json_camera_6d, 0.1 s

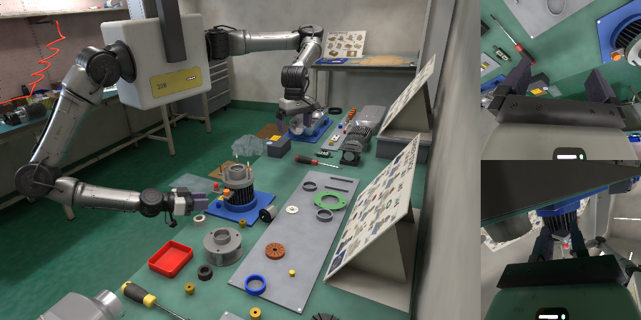R -128 141 1060, 93 2 37, -34 -41 85, 31. L 192 -122 1100, 8 89 45, -92 24 -30, 94. Base. Camera 637, -8 -89 -45
{"right": {"position": [-0.128, 0.141, 1.060], "rotation": [-0.166, 0.913, 0.373, -0.335, -0.408, 0.849], "gripper": 0.031}, "left": {"position": [0.192, -0.122, 1.100], "rotation": [0.373, 0.394, -0.840, -0.924, 0.235, -0.301], "gripper": 0.094}, "base": [0.000, 0.000, 0.000]}

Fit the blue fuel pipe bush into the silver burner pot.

{"right": {"position": [-0.106, 0.140, 1.069], "rotation": [-0.158, 0.917, 0.365, -0.334, -0.398, 0.854], "gripper": 0.031}, "left": {"position": [0.193, -0.122, 1.100], "rotation": [0.373, 0.394, -0.840, -0.924, 0.235, -0.301], "gripper": 0.094}, "base": [0.000, 0.000, 0.000]}
